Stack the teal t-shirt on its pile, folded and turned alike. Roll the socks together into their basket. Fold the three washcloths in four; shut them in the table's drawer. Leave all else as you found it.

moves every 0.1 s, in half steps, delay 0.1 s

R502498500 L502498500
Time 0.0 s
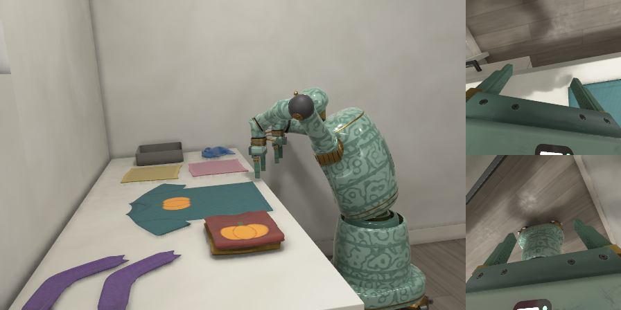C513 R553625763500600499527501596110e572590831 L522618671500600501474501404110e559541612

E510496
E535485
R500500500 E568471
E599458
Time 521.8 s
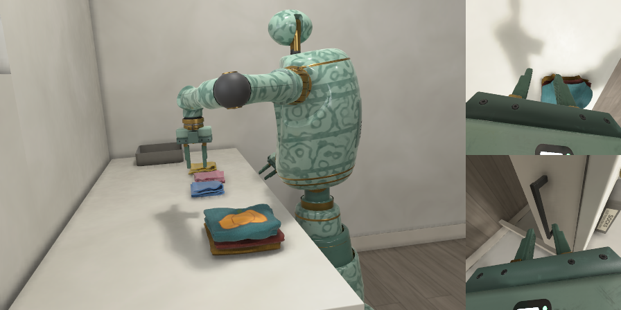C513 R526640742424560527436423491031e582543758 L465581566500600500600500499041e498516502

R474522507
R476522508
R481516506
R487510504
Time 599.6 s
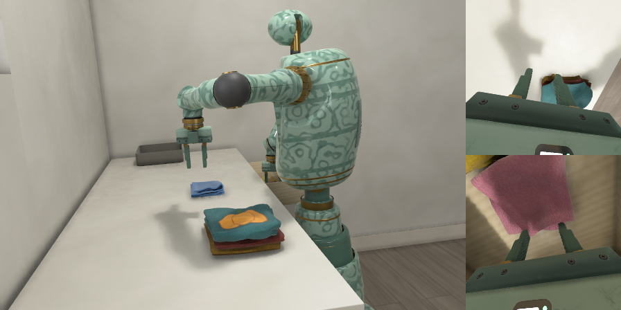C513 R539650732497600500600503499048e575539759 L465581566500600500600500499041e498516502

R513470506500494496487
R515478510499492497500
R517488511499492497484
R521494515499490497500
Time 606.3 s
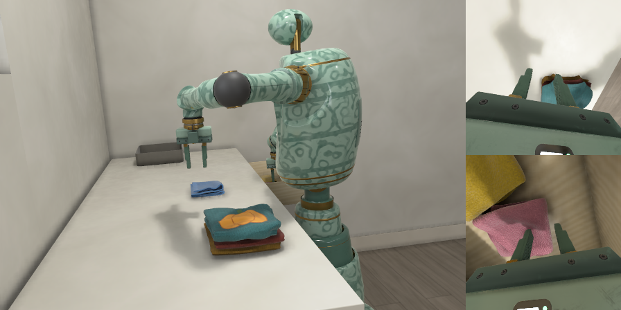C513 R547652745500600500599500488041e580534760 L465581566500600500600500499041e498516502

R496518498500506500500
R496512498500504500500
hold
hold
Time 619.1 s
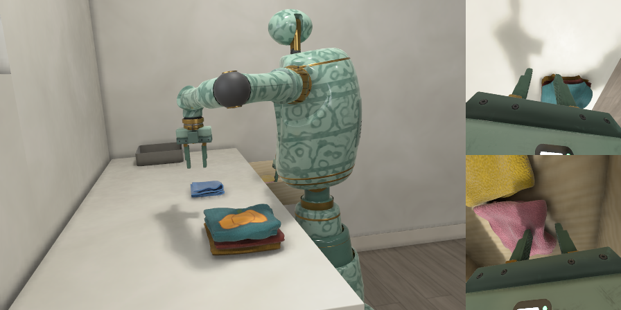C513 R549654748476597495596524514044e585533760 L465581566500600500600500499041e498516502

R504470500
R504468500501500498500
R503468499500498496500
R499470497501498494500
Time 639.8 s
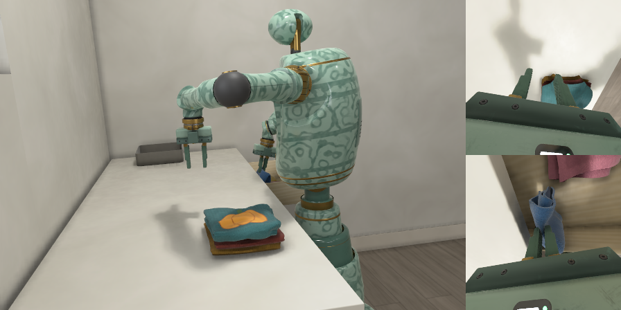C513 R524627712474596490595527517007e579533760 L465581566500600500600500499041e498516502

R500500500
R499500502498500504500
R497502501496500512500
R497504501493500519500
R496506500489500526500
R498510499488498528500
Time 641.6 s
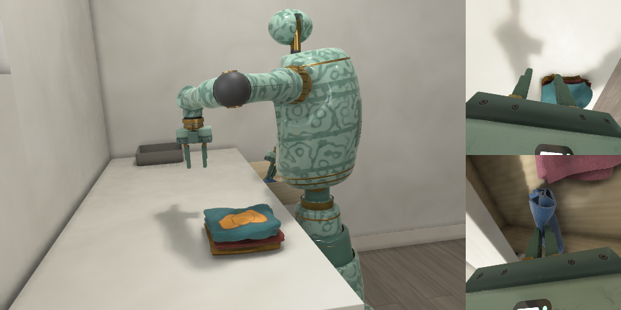C513 R533637713456588482587547516007e586534759 L465581566500600500600500499041e498516502

R523516503504500493500
R523516503504500493500
R521518502504500491500
R521520502505500489500
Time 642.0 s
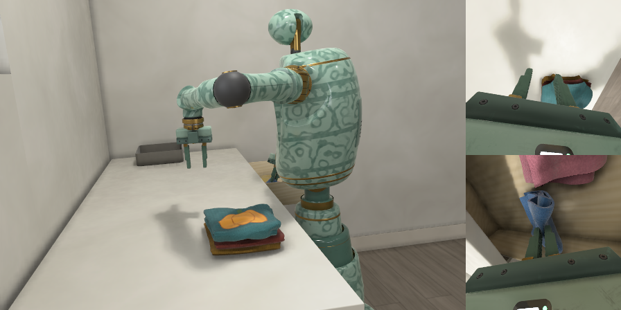C513 R538641714461590484589542516007e586535759 L465581566500600500600500499041e498516502

R521520504504500488500
R519518503503500490500
R513516502504500493500
R508510502504500493500
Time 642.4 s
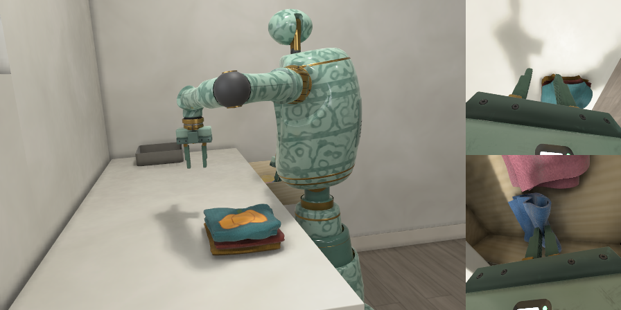C513 R542645715467593486592535517007e586537759 L465581566500600500600500499041e498516502

R504504500
hold
hold
hold
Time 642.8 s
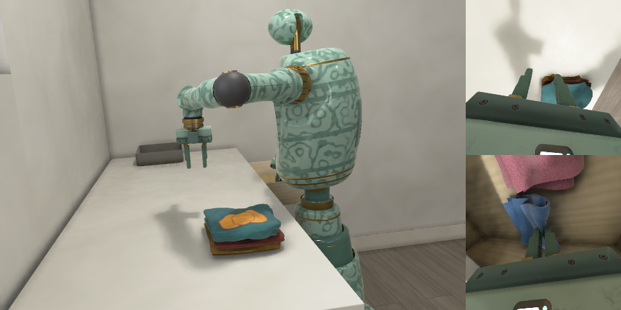C513 R543647715470595488593532518007e585538758 L465581566500600500600500499041e498516502

R504504502501500498500
R506510501
R511514501502502496500
R513516502503502495500
R514518503504502493500
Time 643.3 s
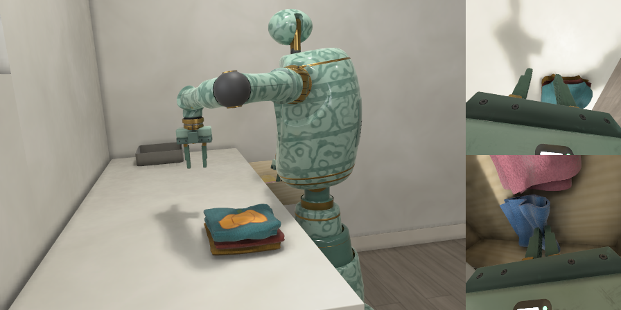C513 R544649715471595488594531517007e585540758 L465581566500600500600500499041e498516502

R514520503504502493500
R514520503505500494500
R515518501504500496500
R513514500504500496500
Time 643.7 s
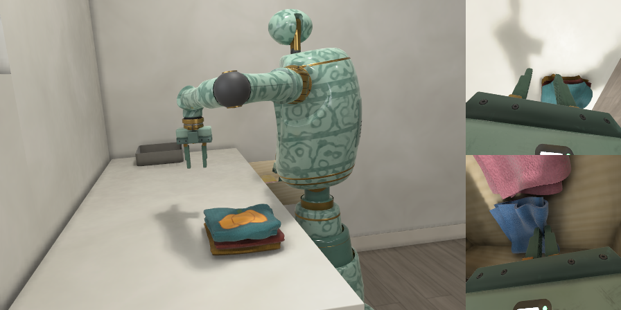C513 R546653716475596491595526517007e584543757 L465581566500600500600500499041e498516502

R508510502
hold
hold
hold
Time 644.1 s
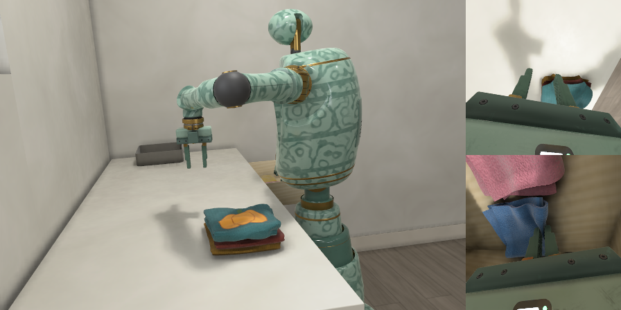C513 R548655716476597493595524518007e584545757 L465581566500600500600500499041e498516502

R504500500500500500510
R506500501500500500515
R511498501
R513498502500500500515
R513500502
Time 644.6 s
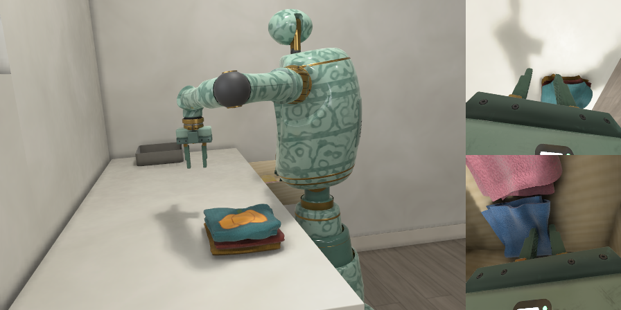C513 R549655716476597493595525517022e585544757 L465581566500600500600500499041e498516502

R513500502500500500507
R510498503
R506498501
R504500500
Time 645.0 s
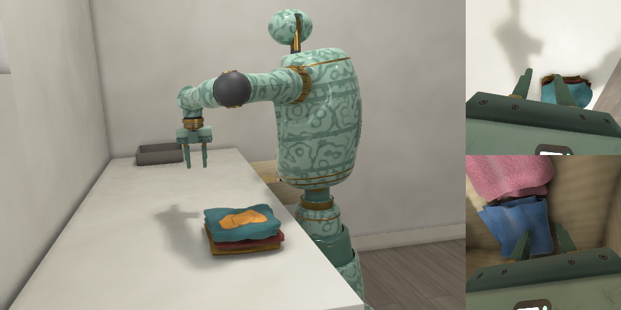C513 R552655716476597493595525518044e586543757 L465581566500600500600500499041e498516502

hold
hold
hold
R500492500
R500482500
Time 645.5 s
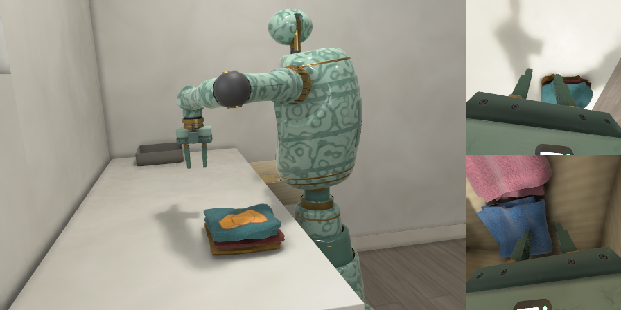C513 R552655716476597493595525517044e586543757 L465581566500600500600500499041e498516502

R500472500
R502468501
R502466501501500498500
R499466502502500496500
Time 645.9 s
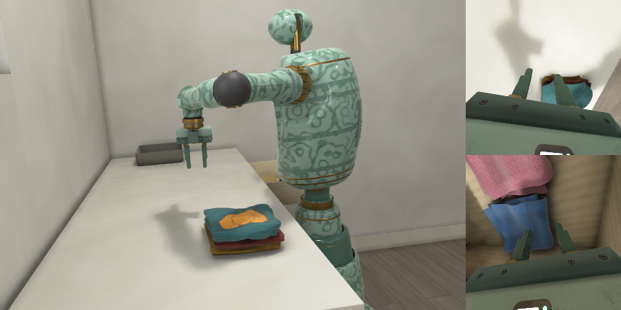C513 R552650716476597493595525518044e587539758 L465581566500600500600500499041e498516502

R497466501502498492500
R496466503502496492500
R496466503502496492500
R496468504502496492500
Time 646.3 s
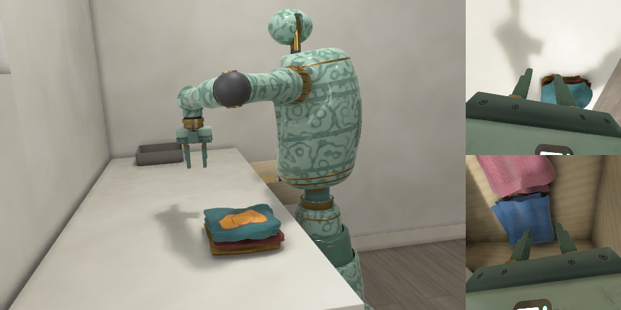C513 R552643717481598494596520519044e587534759 L465581566500600500600500499041e498516502

R493468505503496490500
R490468506504496491500
R487468507504496493500
R487470507502498492500
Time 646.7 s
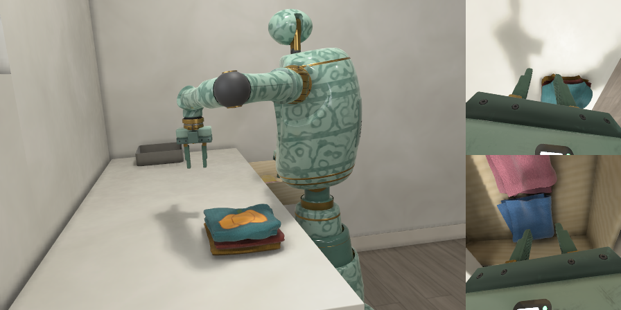C513 R551636718487599496596513523044e588529760 L465581566500600500600500499041e498516502

R488474505501498494500
R491482504502498496500
hold
hold
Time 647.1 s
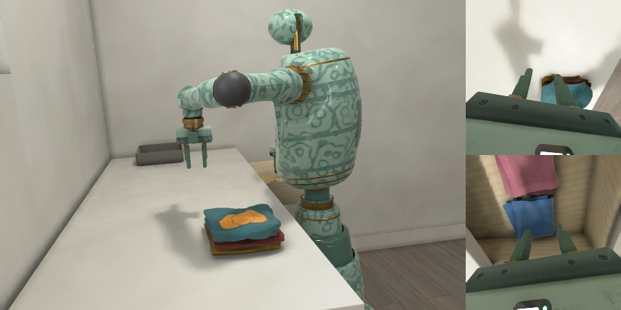C513 R548630719492600497597509525044e588526760 L465581566500600500600500499041e498516502

hold
R502488514501502503500
R504474529499502506496
R507462544500504509500
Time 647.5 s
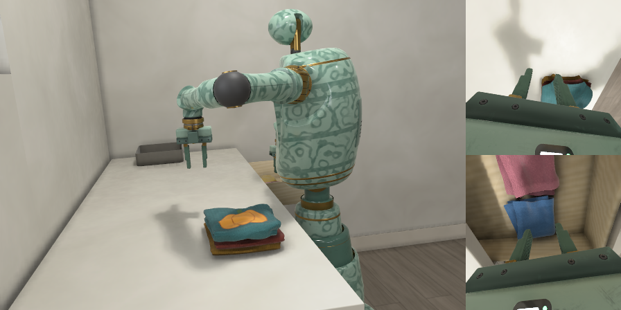C513 R548629720491600497597509524044e588525760 L465581566500600500600500499041e498516502

R512458553500506513493
R515458555500506513500e538424483
R520464550500506513500e537432480
R523476547499506515500
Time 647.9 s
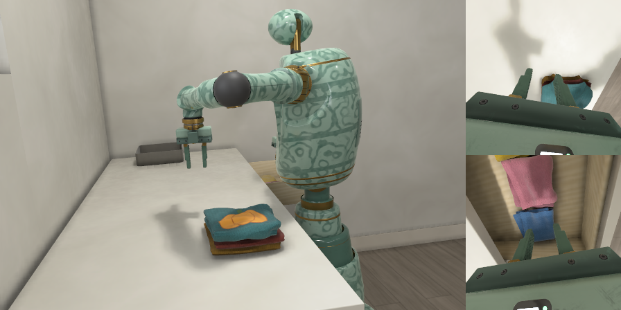C513 R550621730483598498596517521037e595509758 L465581566500600500600500499041e498516502

R529486544496504516496
R535494542491502518500
R541496539487498518500
R549498536484496519500
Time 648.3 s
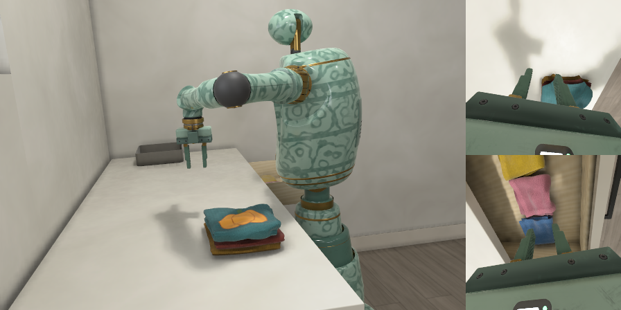C513 R556617740471596496594529518033e601500754 L465581566500600500600500499041e498516502

R554498534484498519500
R558496531484498519500
R561496531484498519497
R558496527484498519500
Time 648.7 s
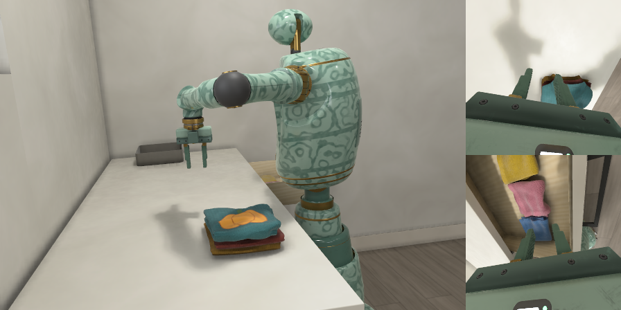C513 R567617748458589484588544516033e609498749 L465581566500600500600500499041e498516502

R556496522486498520500
R555502519489498517500
R555508516492498516500
R555520514496498513500
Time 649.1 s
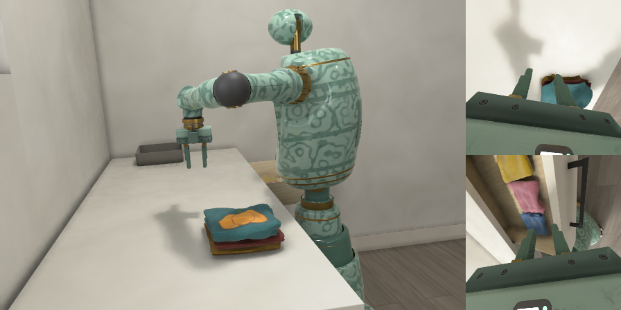C513 R580617753447581476581557512030e614502748 L465581566500600500600500499041e498516502

R558528514495500513497e465552529
R546528514497500510500e403560559
R534528513499500506500e392570555
R526530506499500506500
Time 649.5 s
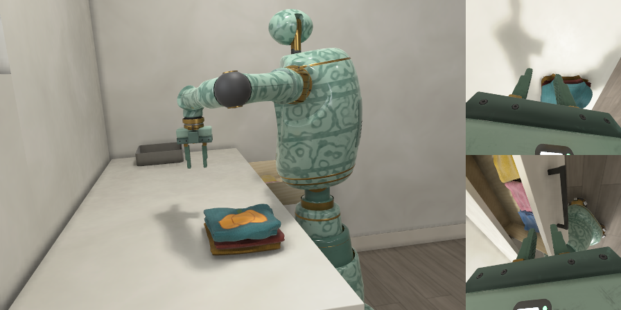C513 R591621756439574473575565511027e606513754 L465580566500600500600500500041e499516502

R524528505501500507500
R524536505500500509500
R521548504498500513500
R508556497e495596479
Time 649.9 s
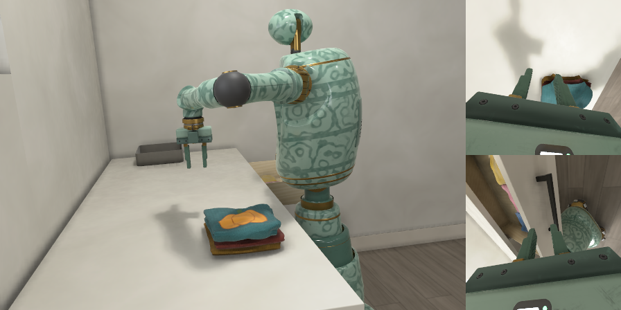C513 R597628758435571472571569511027e592531758 L465581566500600500600500499041e498516502

R495558493500502504500e511560479
R486546493e512534486
R484534492e506518492
R487518496
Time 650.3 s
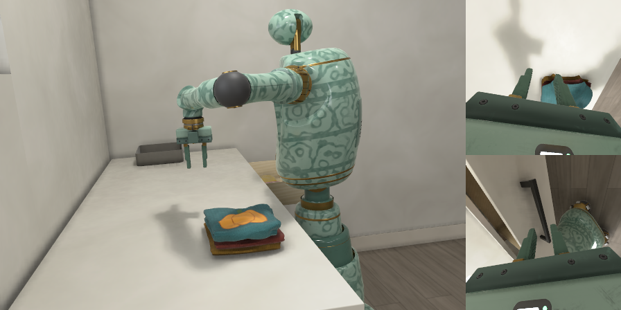C513 R596640757432567472568573510027e592547754 L465581566500600500600500499041e498516502

R495506497500500500500
R500500500
hold
hold
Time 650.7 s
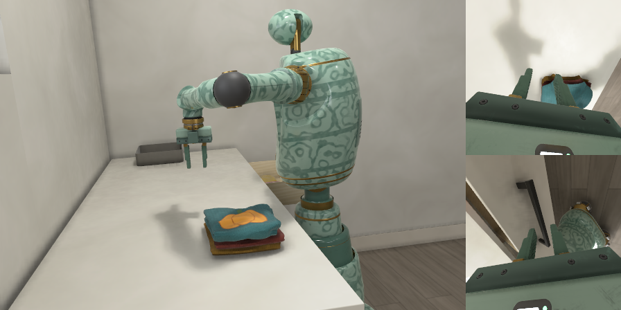C513 R595642757432567472568573510027e592548754 L465581566500600500600500499041e498516502

R496502498
R491504496
R485510495
R483512494e502498501
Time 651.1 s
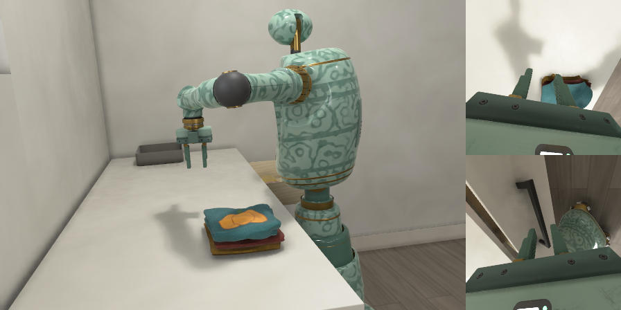C513 R594643756432567472568573510027e592548754 L465581566500600500600500499041e498516502

R481514493e504498500
R481514493e503500499
R482516491
R484518492
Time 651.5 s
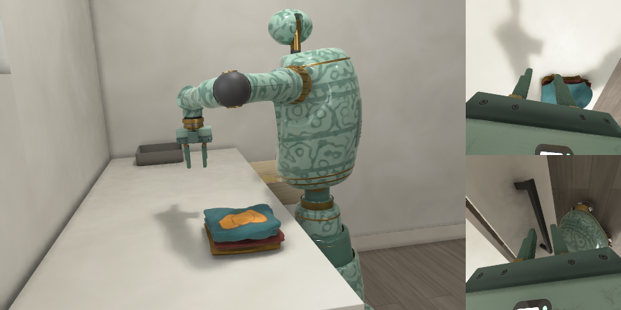C513 R589646755432567472568573510027e592548754 L465580566500600500600500499041e498516502

R487514494
R491510496
R495506497
R498502499
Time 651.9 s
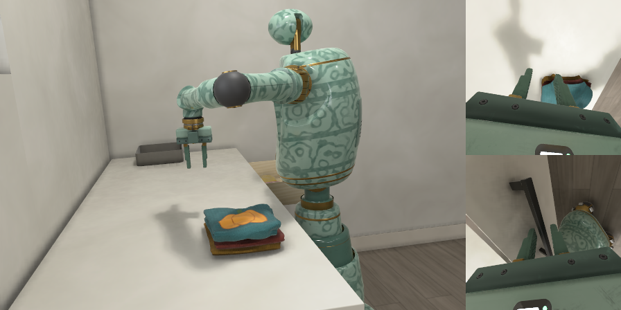C513 R587649754432567472568573510027e592549753 L465581566500600500600500499041e498516502

hold
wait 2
R500498500500500500492
R500498500500500500481
hold
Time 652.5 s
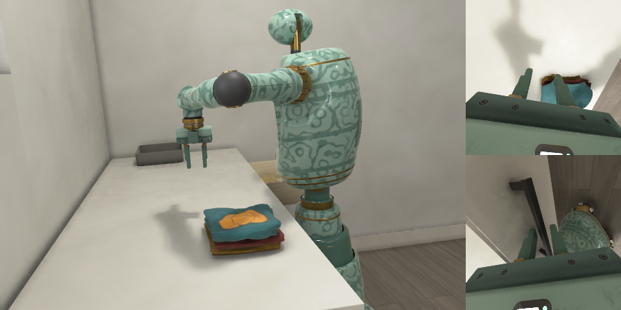C513 R587649754432568472568573510014e592550753 L465581566500600500600500499041e498516502

hold
R501500498499502502493
R501500498499502502493
hold
hold
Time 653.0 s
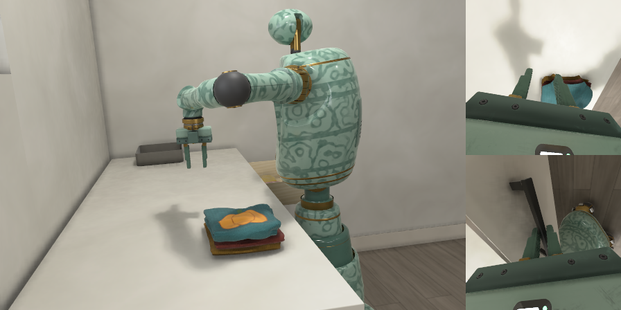C513 R587649754431567472567573510014e592550753 L465581566500600500600500499041e499516502

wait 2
R495500497
R484500496
R468500493
R451500491
R440500490
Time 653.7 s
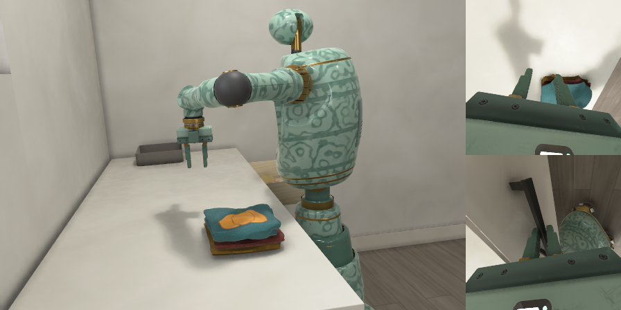C513 R584649753432568472568573510014e591548754 L465580566500600500600500499041e498516503

R437500488
R437500488
R438502489
R437502488500502504500
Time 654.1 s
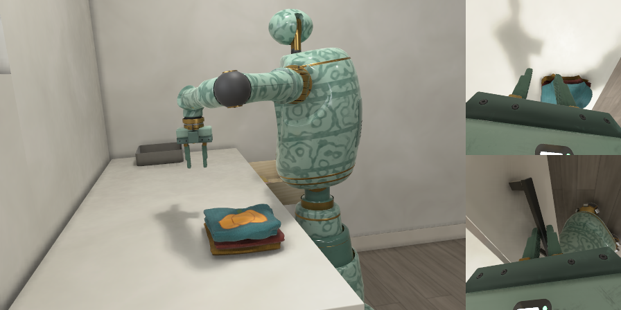C513 R574649752432568472568572510014e589544756 L465580566500600500600500499041e498516502

R437502488
R437502488
R437502488499500502500
R437502488
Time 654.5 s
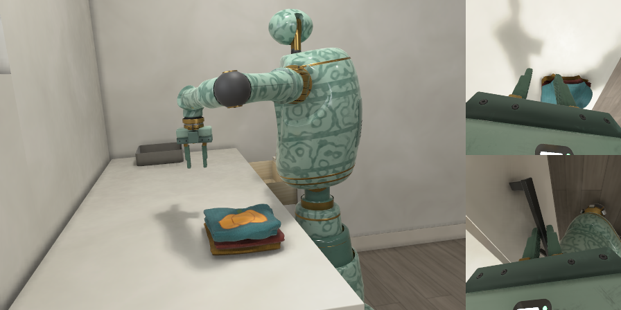C513 R563649750432568473568572510014e587541757 L465581566500600500600500499041e498516502

R437504488
R437504488
R437504488
R437504488
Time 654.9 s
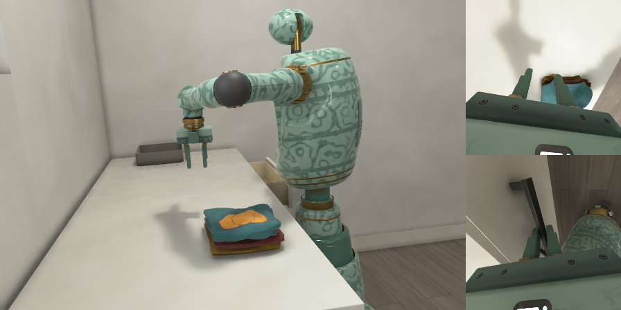C513 R553649748432568473568572510014e586539758 L465581566500600500600500499041e498516502

R437504488
R437504488
R437504488500500504500
R437504488
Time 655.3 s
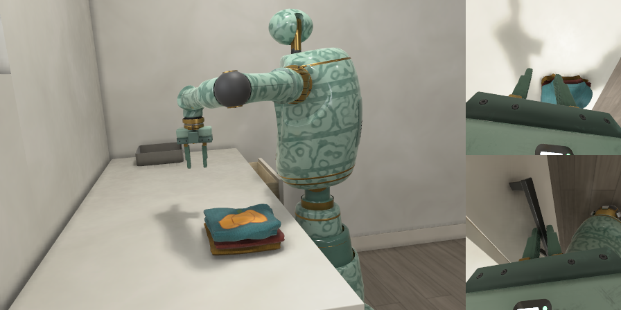C513 R542648747432568472568572510014e584539758 L465581566500600500600500499041e498516502

R436504490
R436504490500500504500
R436504490
R437502491500500504500
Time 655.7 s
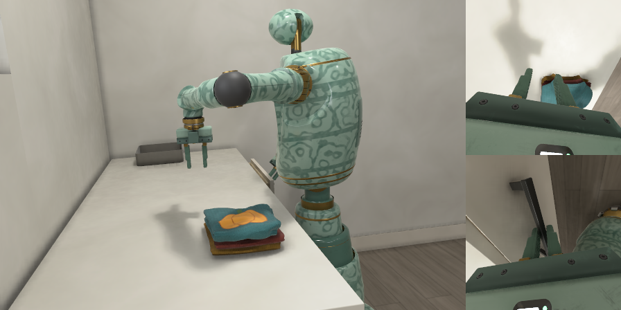C513 R532648745431567472567573510014e582540758 L465581566500600500600500499041e498516502

R437502491500500504500
R442502491
R452502494
R469502495
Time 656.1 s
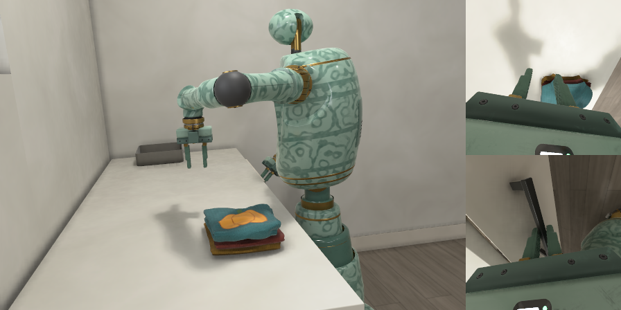C513 R522648744430566472567574510014e579542758 L465581566500600500600500499041e498516502

R481502497
hold
hold
R486502497
R483502498
